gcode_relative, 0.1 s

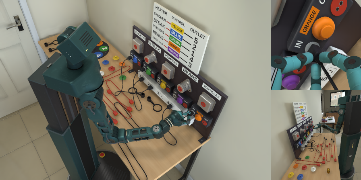R 515 326 188, 49 78 -40, -21 -34 -92, 13, tips 0 -14 151, 13 8 151, -12 7 151. Base. Camera 528 -571 1308, -25 63 -73, 92 38 1

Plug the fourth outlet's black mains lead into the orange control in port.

G91 G1 X-2.9 Y-4.1 Z8.5 A0.0 B0.0 C0.0 S39.6
M100 (thumb) 0.0 -1.1 0.4
M100 (index) 0.9 1.0 0.0
